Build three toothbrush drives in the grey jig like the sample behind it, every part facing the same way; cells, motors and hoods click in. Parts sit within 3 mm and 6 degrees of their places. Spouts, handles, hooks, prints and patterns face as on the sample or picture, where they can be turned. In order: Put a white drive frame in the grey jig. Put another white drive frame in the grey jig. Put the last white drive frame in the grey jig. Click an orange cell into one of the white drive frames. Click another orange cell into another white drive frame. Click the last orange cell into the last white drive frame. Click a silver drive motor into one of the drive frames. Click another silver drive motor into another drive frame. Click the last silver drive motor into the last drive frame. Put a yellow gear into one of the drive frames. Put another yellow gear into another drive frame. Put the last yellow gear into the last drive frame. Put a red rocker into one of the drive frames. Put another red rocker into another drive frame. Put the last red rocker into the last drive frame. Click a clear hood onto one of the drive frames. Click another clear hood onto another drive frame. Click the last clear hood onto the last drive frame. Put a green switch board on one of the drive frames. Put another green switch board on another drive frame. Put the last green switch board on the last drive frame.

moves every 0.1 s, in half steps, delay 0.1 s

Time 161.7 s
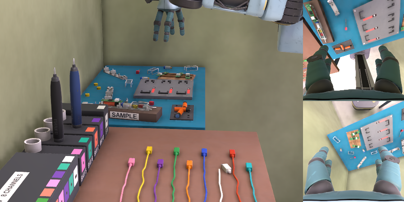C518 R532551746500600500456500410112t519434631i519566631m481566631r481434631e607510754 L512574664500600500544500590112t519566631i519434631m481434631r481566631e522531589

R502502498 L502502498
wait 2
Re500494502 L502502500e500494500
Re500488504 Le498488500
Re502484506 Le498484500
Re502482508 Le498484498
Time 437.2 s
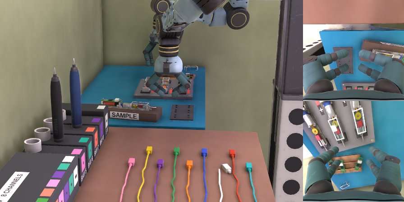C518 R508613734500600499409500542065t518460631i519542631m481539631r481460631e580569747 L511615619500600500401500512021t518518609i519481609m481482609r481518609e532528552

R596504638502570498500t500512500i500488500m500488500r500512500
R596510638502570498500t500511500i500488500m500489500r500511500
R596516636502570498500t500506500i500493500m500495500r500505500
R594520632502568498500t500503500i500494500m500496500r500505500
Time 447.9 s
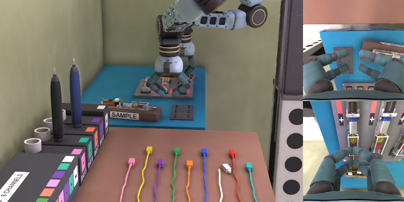C518 R528621716501599513401500510000t518493630i519505630m481506631r481495631e595568743 L511615619500600500401500512021t518518609i519481609m481482609r481518609e532528553

Rt500522487i500468477m500466475r500534474
R500526502r500534475
hold
Rt501521489i500469479
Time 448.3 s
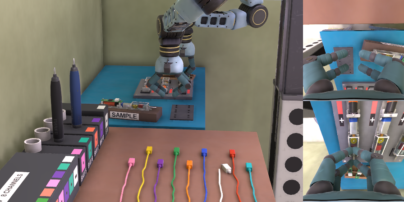C518 R528622716501599512401500510000t518494629i519504629m481505631r481495631e595568743 L511615618500600500401500512021t518518609i519481609m481482609r481518609e532528553

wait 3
R500518502t501518491i500473482m500470479r500530479
R500510502t501506497i500488493m500486491r500514491
R500496502t501492501i500508501m500506499r500493499
R502484502t500487502i500515502m500514500r500486500
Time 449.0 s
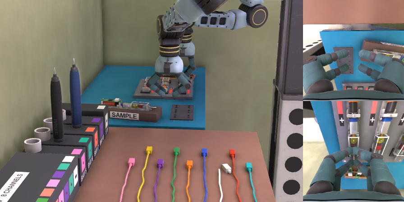C518 R528621716501599512401500510000t518494629i519504629m481505631r481495631e595568743 L511615618500600500401500512021t518518609i519481609m481482609r481518609e532528552

R502480500m500513501
R502482500
hold
hold
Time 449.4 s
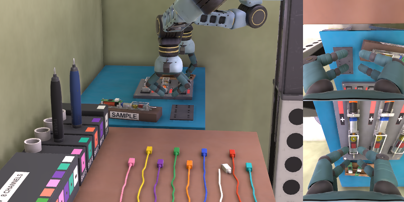C518 R528619716502599513401500510019t518482631i519517631m481518631r481483631e595568743 L511615619500600500401500512021t518518609i519481609m481482609r481518609e532528552

hold
hold
R502494500
R502484500
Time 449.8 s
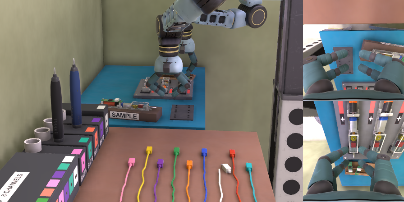C518 R528618717502599513401500510021t518481631i519519631m481519631r481481631e595568743 L511615619500600500401500512021t518518609i519481609m481482609r481518609e532528552

R502482500
R500484500
hold
hold
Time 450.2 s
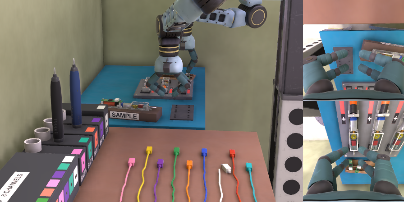C518 R528615716502599513401500510021t518481631i519519631m481519631r481481631e595568743 L511615619500600500401500512021t518518609i519481609m481482609r481518609e532528552

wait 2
Rt500497501i500503501m500502501r500497501
Rt500486504i500514504m500514504r500486504
Rt500470504i500531504m500530504r500470504
Rt500461500i500540500m500538500r500463500
